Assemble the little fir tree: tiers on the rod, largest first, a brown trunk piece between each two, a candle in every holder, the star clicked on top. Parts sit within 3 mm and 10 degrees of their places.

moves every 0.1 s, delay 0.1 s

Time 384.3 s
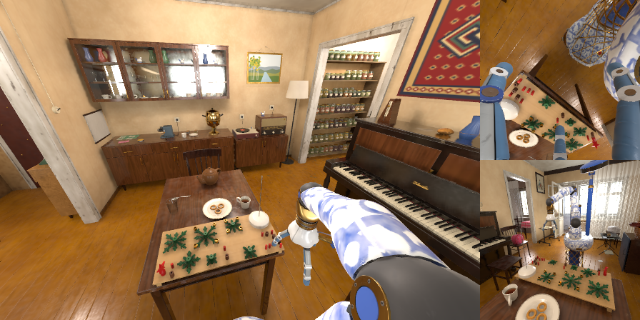C528 R548636334500600500413500451142t500418647i571541647m429541647e533544260 E470527

hold
B504500494
B513499480
B524498463
B532497449
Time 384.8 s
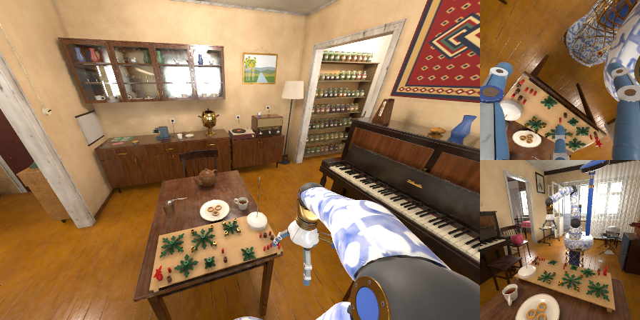C527 R548636334500600500413500451142t500418647i571541647m429541647e533544260 E470527

B537496442
B536496443
B531497451
B521498466
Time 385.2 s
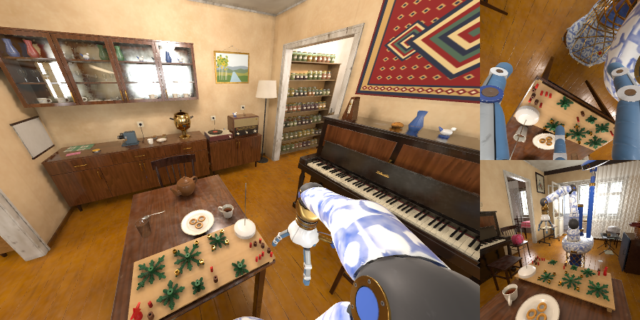C528 R549636334500600500413500451142t500418647i571541647m429541647e534544259 E470527

B510499484
hold
hold
hold
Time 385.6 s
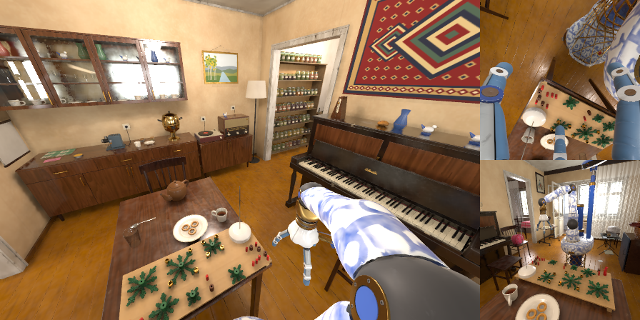C528 R548636334500600500413500451142t500418647i571541647m429541647e533544261 E470527

hold
hold
E501502
E511518
E526544
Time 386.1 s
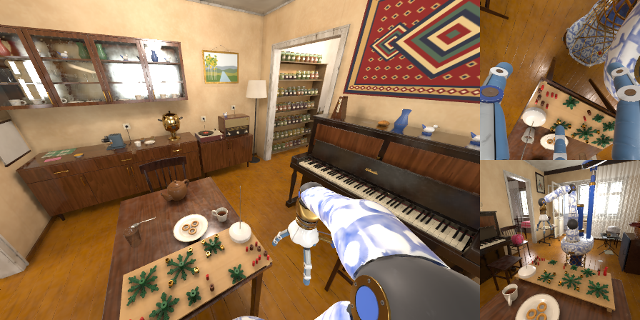C528 R549636334500600500413500451142t500418647i571541647m429541647e533544260 E470527

E541569
E545576
E536560
hold
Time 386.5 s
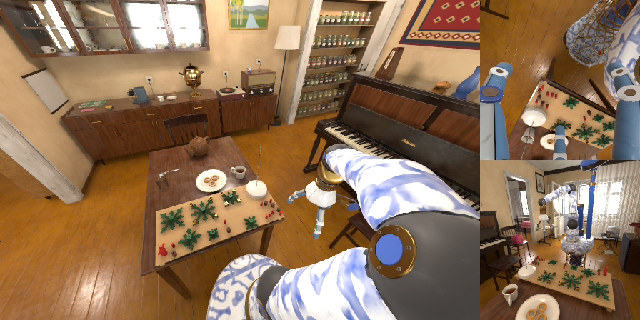C543 R565630326500600500406500465142t500418647i571541647m429541647e538537256 E479542

hold
hold
hold
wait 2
Rt500501500i499499500m501499500
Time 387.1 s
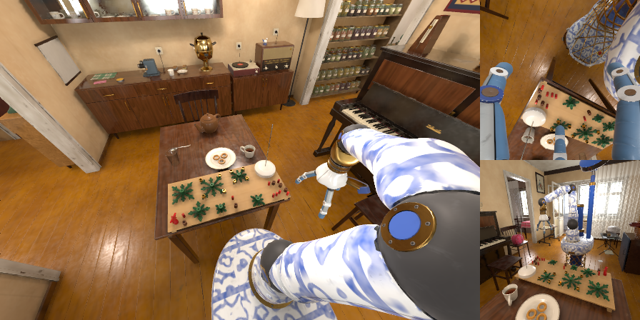C548 R570628324500600500405500470142t500418647i571541647m429541647e539536255 E482547

Rt500502500i495497501m505497501
Rt500521506i480489506m520489506
Rt500529507i480489505m520489505
Rt500529506i480489504m520489504
Rt500533500i480488501m520488501
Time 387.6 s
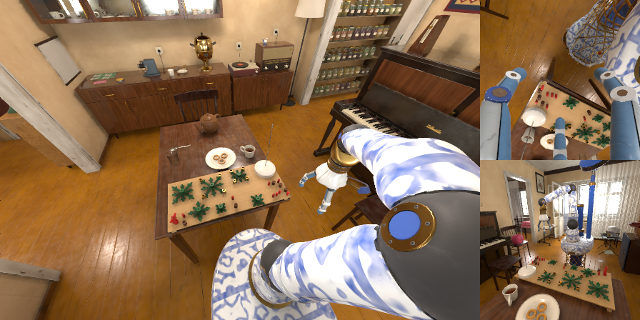C548 R570628324500600500405500470105t500441653i553531652m447531652e539536255 E482547

Rt500536494i481489500m519489500
Rt500536490i485491499m515491499
Rt500533485i489494498m511494498
Rt500530480i493496497m507496497
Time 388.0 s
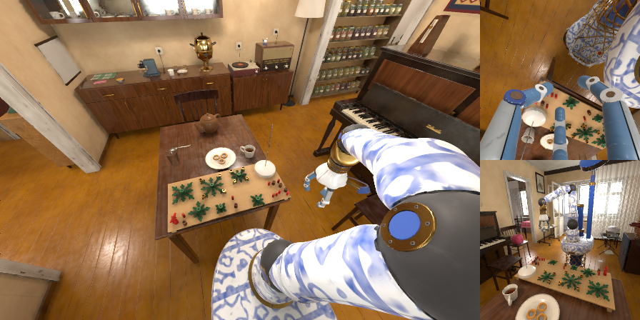C548 R570628324500600500405500470044t500485646i532519652m468519652e539536255 E482547

Rt500527477i494497497m506497497
Rt500522478i495497496m505497496
Rt500517481i496498497m504498497
Rt500512480
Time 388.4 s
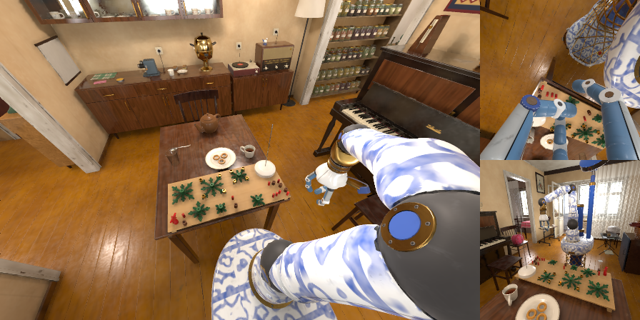C548 R570628324500600500405500470034t500519620i524514648m476514648e539536255 E482547

R498499503t500507488
R493498509t500502493
R486497517499499501500t500500495e490496519
R477496526498498503500e483495530
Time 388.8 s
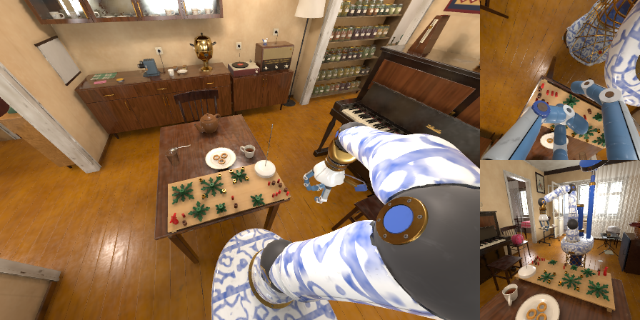C548 R568628327500600500405499470038t500528604i523514646m477514646e539535256 E482547

R467498535498498504500t500500496e479495539
R458502543498497505500
R447508548498496507500
R436515551497495509500
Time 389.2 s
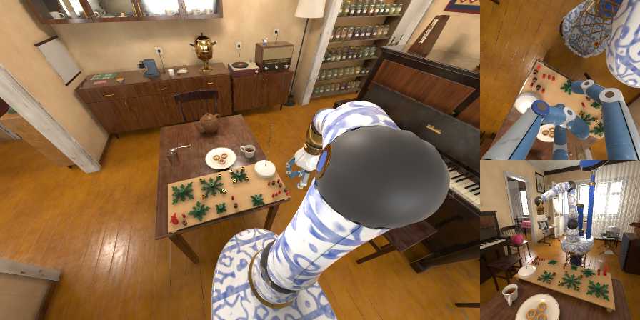C548 R552628342494600495406493466038t500528599i523514646m477514646e530533273 E482547

R426523551496495512500e468514560
R418532548496495514500t500500501
R414540542495495516500t500500502
R413544534495496517500e470531555
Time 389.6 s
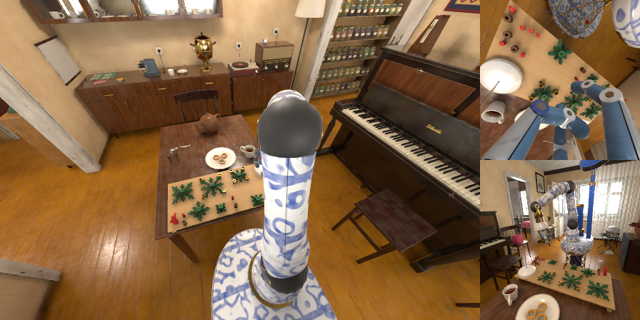C548 R520639363479597487412475461038t500528600i523514646m477514646e517539298 E482547

R415546525494497518500t500501502e472535549
R420545516494498518500e476536542
R429542510494500517500e481535535
R440536505495501516500e485532528
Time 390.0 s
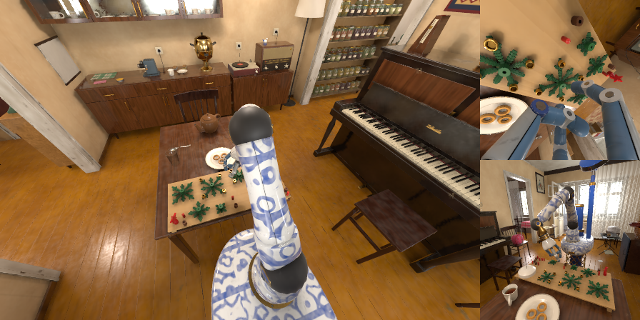C548 R484658373458587476422451461038t500529602i523514646m477514646e504554320 E482547

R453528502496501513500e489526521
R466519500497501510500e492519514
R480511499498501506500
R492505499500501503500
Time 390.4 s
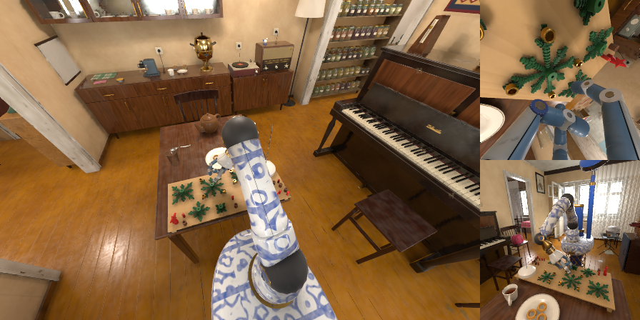C548 R466668373444577470431437465039t500529602i523514646m477514646e499566330 E482547

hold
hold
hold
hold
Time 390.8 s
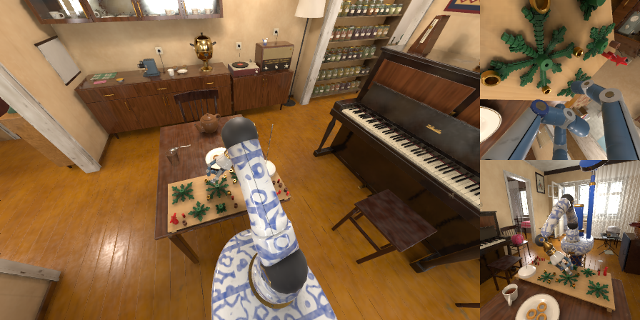C548 R465669373443577471432436465039t500529602i523514646m477514646e498567331 E482547

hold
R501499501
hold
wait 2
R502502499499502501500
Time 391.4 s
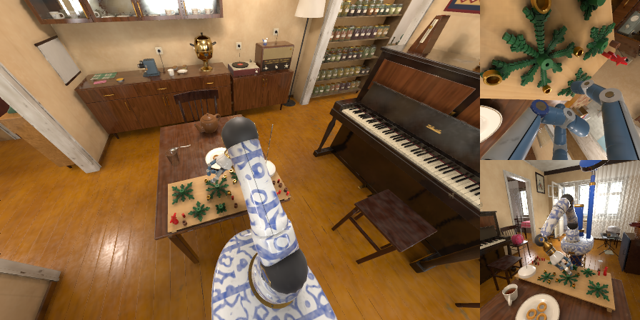C548 R465669374443577471432436465038t500529602i523514646m477514646e498567331 E482547

R505504497499503502500
R509506495499506503500
R511508494498508504500
R512512494497511506500
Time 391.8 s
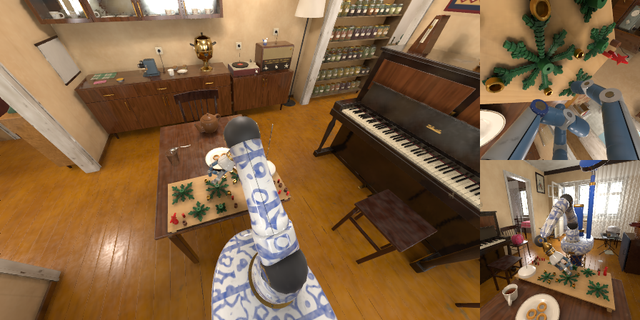C548 R467670372439575473432434469039t500529602i523514646m477514646e500567331 E482547

R512515494497513507500
R509517495498512507500
R506518496499509505500
R503516498499505503500
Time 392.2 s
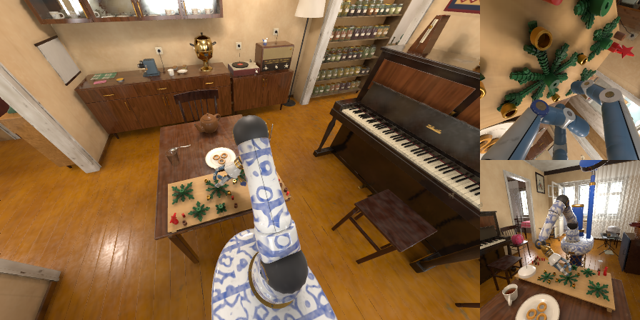C548 R471676370429568482434426484039t500529602i523514646m477514646e506568335 E482547

R501513499
R500510500
R500508500
hold
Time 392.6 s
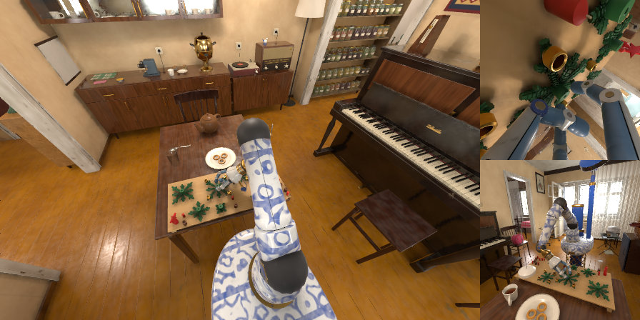C548 R472682370426565484436424487039t500529602i523514646m477514646e508572338 E482547

hold
hold
hold
R500500500i492495500m508495500
hold
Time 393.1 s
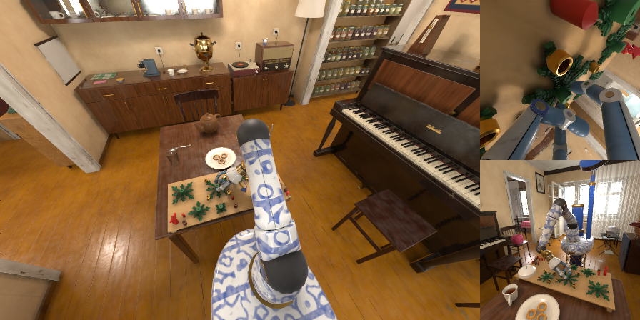C548 R472683370426565484436424487038t500529602i523514646m477513646e508573338 E482547

hold
Ri495497500
Ri493496499m506497499
Ri491495497m508496498
Ri489494495m510495497
Ri488494494m511495496
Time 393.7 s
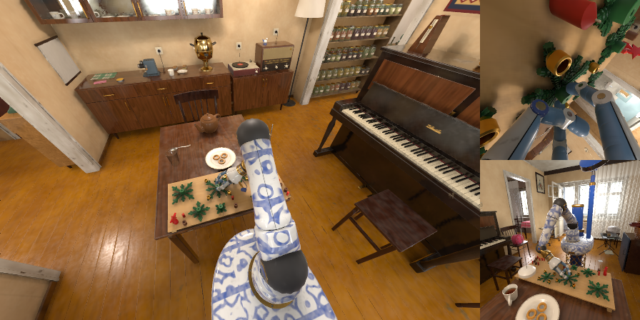C548 R472683370426565484436424487028t500529602i517509648m483509648e508573338 E482547

Ri487494493m512495494
Ri487495493m513496493
hold
hold
R501496500
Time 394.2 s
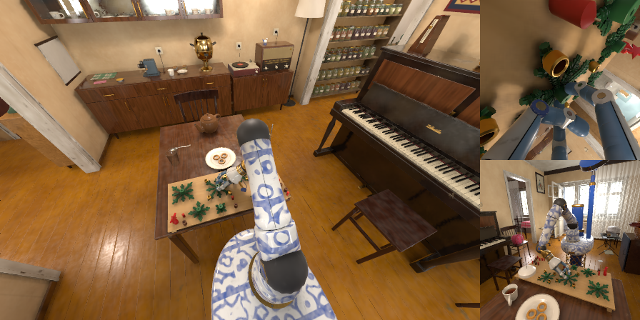C548 R472683370426565484436424487027t500529602i517507647m484507647e508573338 E482547

R501489500e497492494
R501478499500501500500e497484488
R501468499500504500500
R506458500500509500500
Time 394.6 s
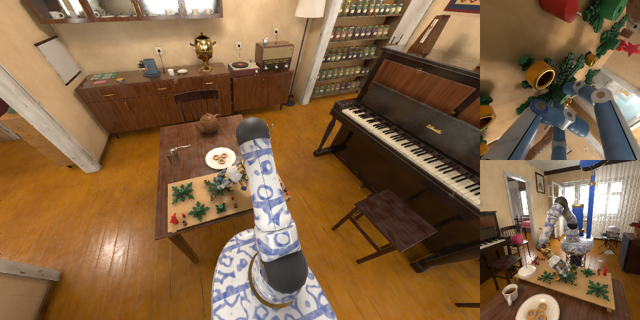C548 R472678370426566485436425488026t500529602i516504645m484507646e507569335 E482547

R511452501500513500500
R515451502500516500500
R517452503500518501500
R516454503500518501500
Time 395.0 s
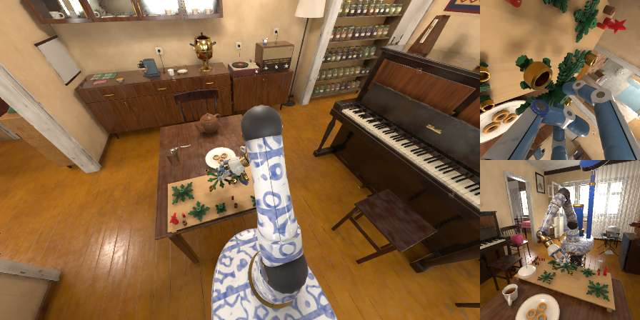C548 R476659371425566499434425499026t500529602i516504645m484507646e511554322 E482547

R516457503500518500500
R516460503499518500500
R516462503500518501500
R515464503500518501500
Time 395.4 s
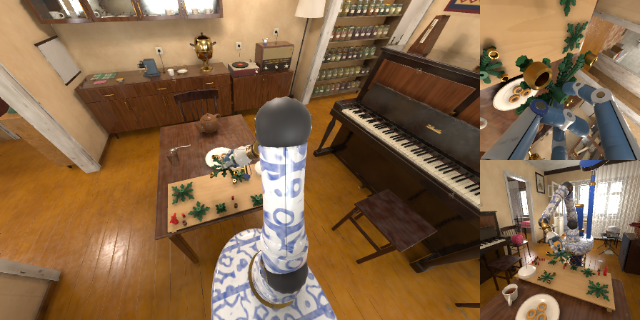C548 R483640372427566520437425517026t500529602i516504645m484507646e517541304 E482547

R515464503500519500500
R514465502500519500500
R514465502500518500500
R514466503500518500500
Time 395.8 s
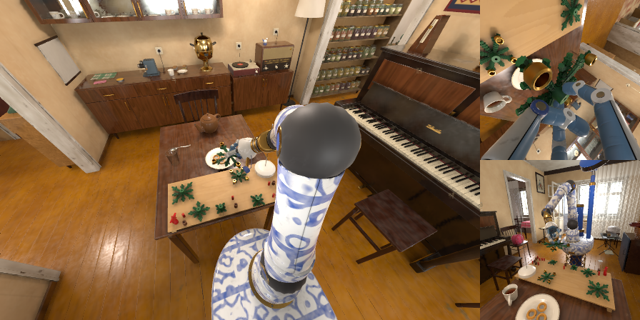C548 R490625374435565540445424534026t500529602i516504645m484507646e523535285 E482547

R513466503500518500500
R512467503500519500500
R512467503500519500500
R512467504500519500500
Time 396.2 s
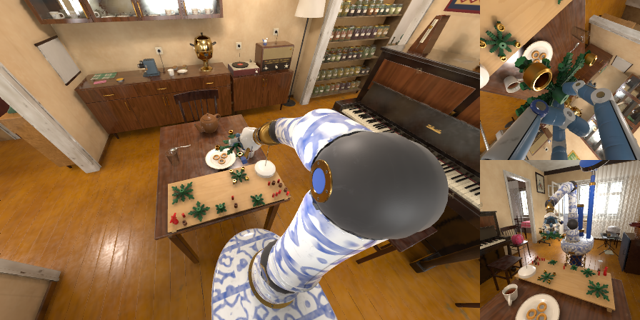C548 R496611376448565556456424548025t500529602i516504645m484507646e529533268 E482547

R512467504500519500500
R512467504500519500500
R513467505500519500500
R514468507500519500500
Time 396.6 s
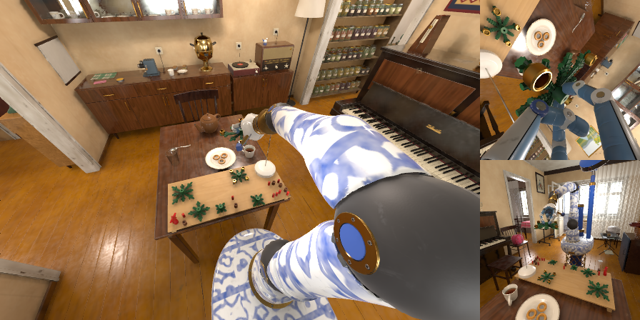C548 R502597378466565568471424558026t500529602i516504645m484507646e529534257 E482547

R514470510500519500500
R516472514500519500500
R518475518500519500500
R519480523500519500500
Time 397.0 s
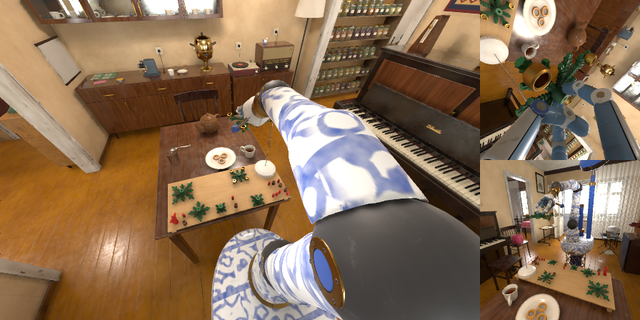C548 R509583382486565575487424564025t500529602i516504645m484507646e523534255 E482547

R519487528500519501500
R519496532500519500500
R518505535500519500500
R517513538501519500500
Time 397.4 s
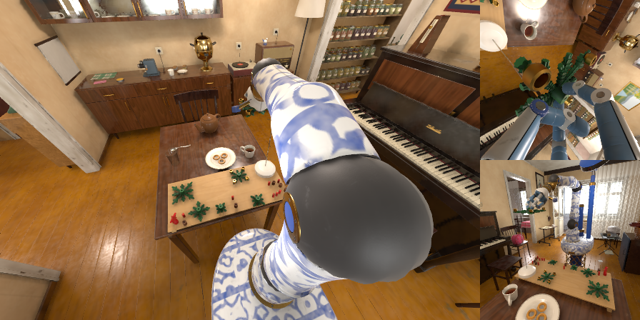C548 R518578393506566575505425566026t500529602i516504645m484507646e520533265 E482547

R515519539501519500500
R514524540501519500500
R512527540501518500500
R511526536501515499500
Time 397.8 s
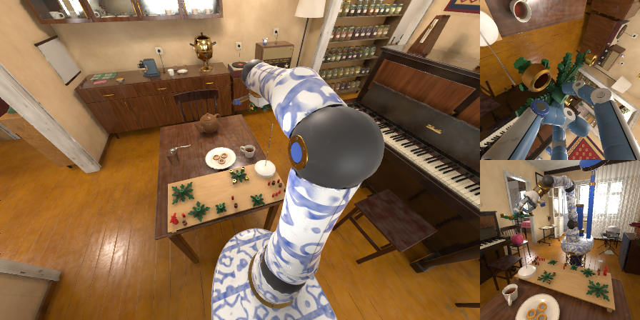C548 R525585410527566570524425561026t500529602i516503645m484507646e526535287 E482547

R509523529501512499500
R505516520501508500500
R503511512501504500500
hold
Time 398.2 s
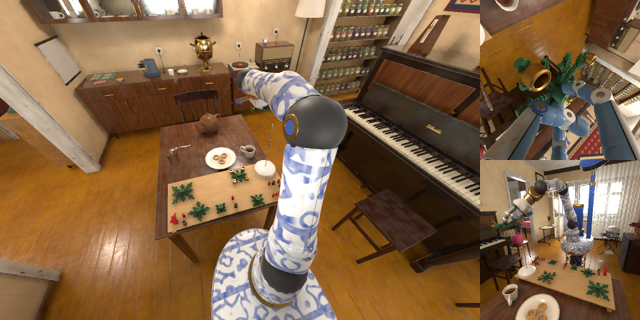C548 R530593422539565565534424555026t500529602i516503645m484507646e529541304 E482547

R500502501
hold
hold
R501500496500501500500
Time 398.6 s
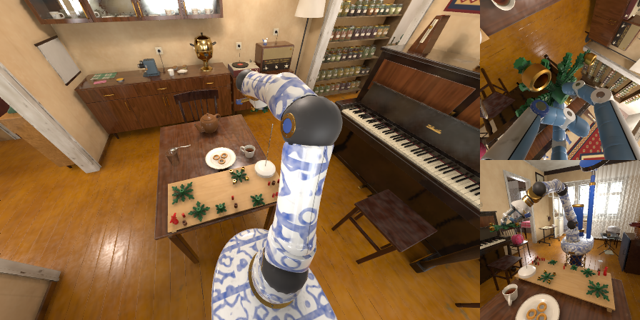C548 R530595424540565565535424555026t500529602i516503645m484507646e528542306 E482547

R502500491500502500500
R504500483501504500500
R505501475503506501500
R507501467504508502500
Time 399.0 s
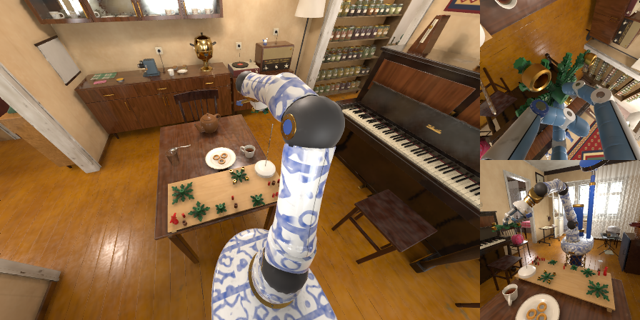C548 R531595420542564564536423553025t500529602i516503645m484507646e528541303 E482547

R508501463505510502500
R507502466504510501500
R505502472503508501500
R504501481501506501500
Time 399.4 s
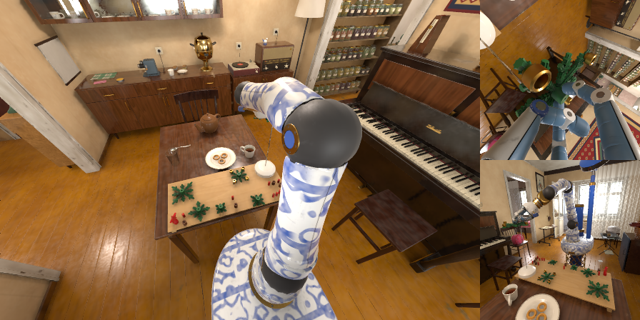C548 R534596406549560563544421542026t500529602i516503645m484507646e525536291 E482547

R503500488
R501500495500501500500
hold
hold
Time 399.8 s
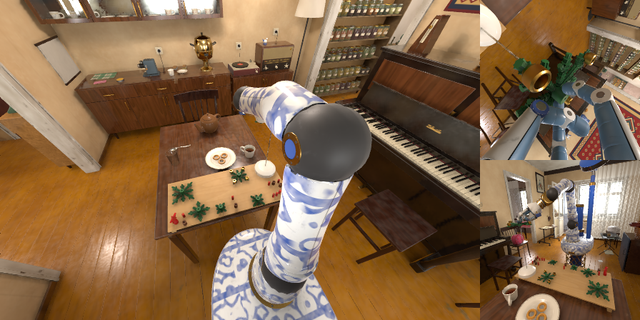C548 R536596400552560561547420538025t500529602i516503645m484507646e524535286 E482547

hold
R500501500
R500502500500501500500
R500504500
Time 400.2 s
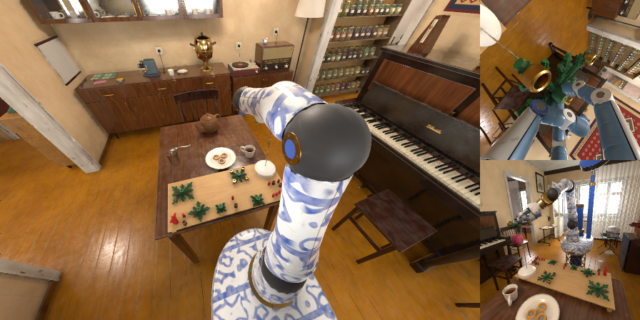C548 R536596400552560561547420538026t500529602i516503645m484507646e524535286 E482547

R500505500
R501505500499500500500
R500505500
R500505500500501500500
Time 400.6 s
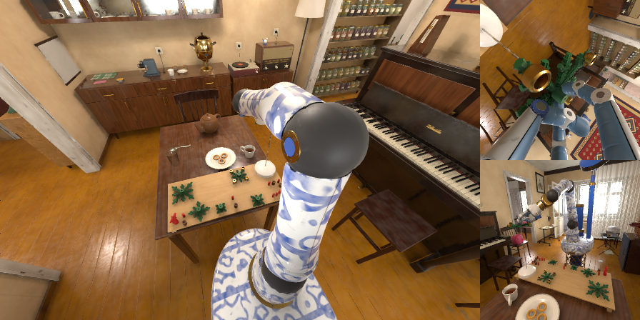C548 R536598400552560560547421538025t500529602i516503645m484507646e524535287 E482547

R500505500
R500506500
R500506500
R500505499
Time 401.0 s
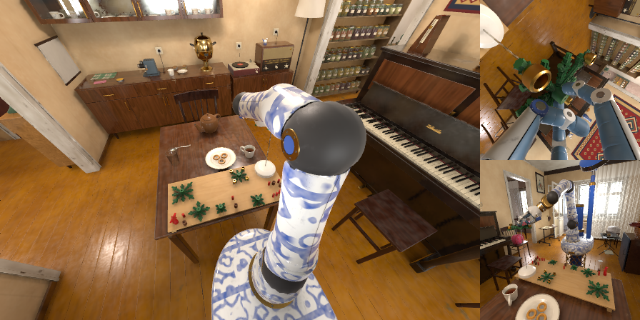C548 R536601400553560560547421538025t500529602i516503645m484507646e524536289 E482547

R500505499
R500505500
R500505500
R501503500
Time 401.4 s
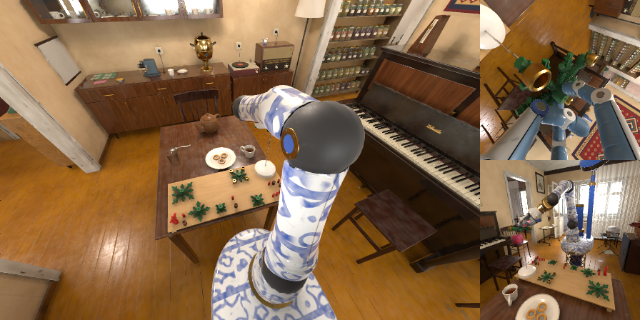C548 R536603400553560560547421538026t500529602i516504645m484507646e524536289 E482547

R501501500
hold
hold
hold
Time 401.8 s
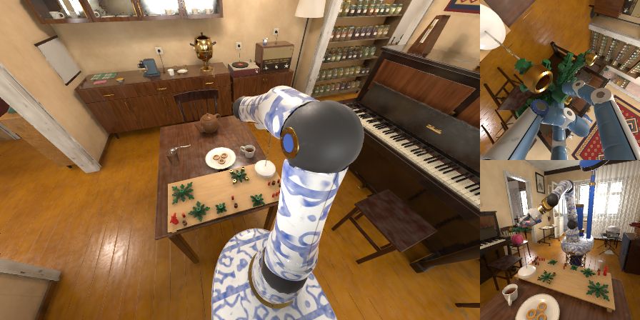C548 R536604400553560560547421538025t500529602i516504645m484507646e524536290 E482547

R500504499
R500511499
R501521499
R501530499
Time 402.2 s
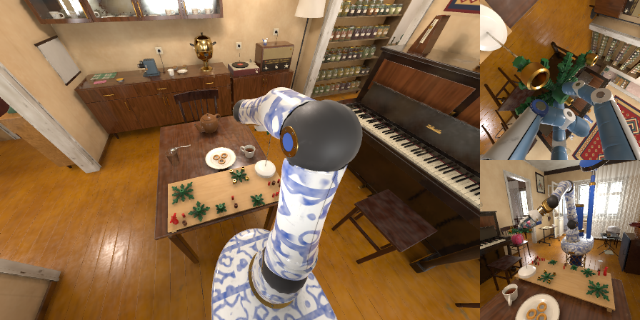C548 R536607400553560560547420538026t500529602i516503645m484507646e524536290 E482547

R501540499
R500548500
R500552500
R500553499e504514532
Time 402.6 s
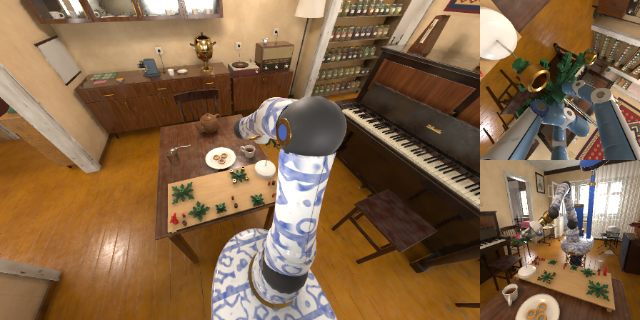C548 R536625400553560560547420538025t500529602i516503645m484507646e525539298 E482547

R500553499500499501500
R500553499
R500553499
R500553499500500500500
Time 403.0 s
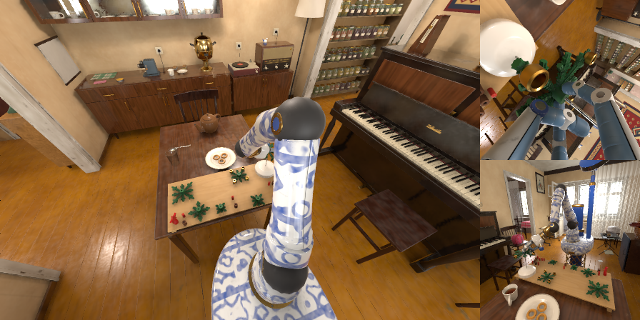C548 R536648399552560560547421538026t500529602i516503645m484507646e526546313 E482547

R500549499
R500543499
R501534499
R500524499
